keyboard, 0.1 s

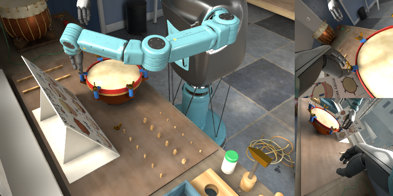R -312 579 1246, 0 100 0, -25 0 -97, 26, tips 15 26 125, 24 67 126, 6 67 125. L -287 617 880, 1 100 0, 47 0 -88, 20, tips 17 -29 125, 21 -64 125, 4 -64 126. Base. Camera 790, -1 67 75, 100 1 0

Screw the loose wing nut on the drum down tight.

L> r6 q4 thumb 0 2 0
